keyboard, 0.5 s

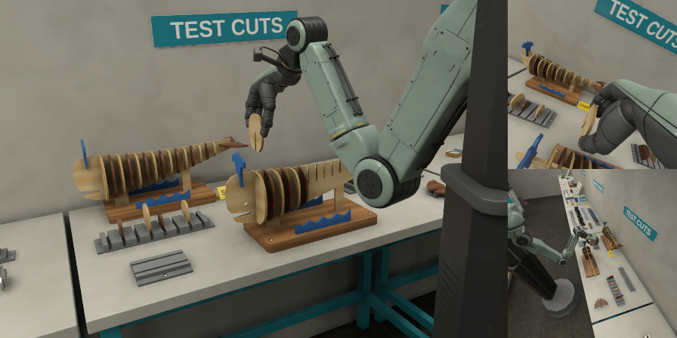R 0 236 1072, -22 97 -2, -33 -5 94, 60, tips 19 17 149, 27 103 150, 5 88 148, -16 91 146. Base. Camera 1307, -2 31 95, 100 5 0

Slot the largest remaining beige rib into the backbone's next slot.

> d100 f18 s8 x15
